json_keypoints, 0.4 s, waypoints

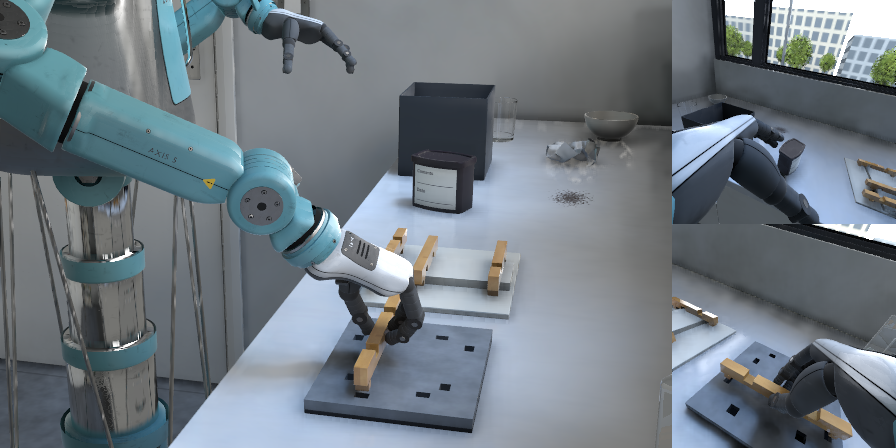R 364 -456 56, 13 39 -91, 95 -32 -1, 11, tips 15 33 125, 22 60 125, 4 60 125. L 354 236 243, 23 -74 -63, -96 -29 -1, 96, tips 15 12 123, 21 -106 124, 4 -106 125. Base. Camera 221 -1400 472, 9 95 -30, 100 -10 0
{"right": {"points": [348.6, -503.1, 165.1, 348.7, -450.8, 56.0, 378.5, -460.7, 55.8], "thumb": [15.1, 33.4, 124.7], "index": [21.6, 59.7, 125.3], "middle": [3.7, 59.9, 125.2]}, "left": {"points": [326.5, 324.3, 319.1, 299.0, 218.8, 242.4, 409.9, 252.5, 243.9], "thumb": [15.2, 11.9, 123.1], "index": [21.2, -105.6, 124.3], "middle": [4.1, -106.2, 125.3]}, "base": [0.0, 0.0, 0.000]}

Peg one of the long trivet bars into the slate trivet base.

{"right": {"points": [349.5, -500.7, 154.4, 354.0, -451.0, 44.8, 373.0, -457.3, 44.5], "thumb": [15.2, 36.0, 124.6], "index": [21.4, 58.0, 124.8], "middle": [3.8, 58.8, 124.7]}, "base": [-0.2, -0.2, 0.000]}
